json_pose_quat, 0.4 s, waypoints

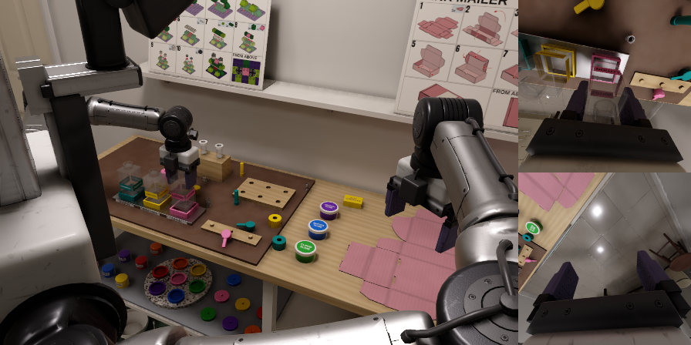R 560 -187 327, 0 0 -100, 0 -100 0, 94. L 379 439 127, 0 0 -100, 56 -83 0, 50. Base. Camera 70 -513 728, 44 74 -51, 87 -50 1
{"right": {"position": [0.560, -0.187, 0.327], "rotation": [0.000, 1.000, 0.000, 0.000], "gripper": 0.094}, "left": {"position": [0.379, 0.439, 0.127], "rotation": [0.001, -0.955, -0.296, -0.001], "gripper": 0.050}, "base": [0.000, 0.000, 0.000]}

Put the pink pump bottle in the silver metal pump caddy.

{"left": {"position": [0.379, 0.440, 0.115], "rotation": [0.001, -0.957, -0.292, -0.001], "gripper": 0.046}}
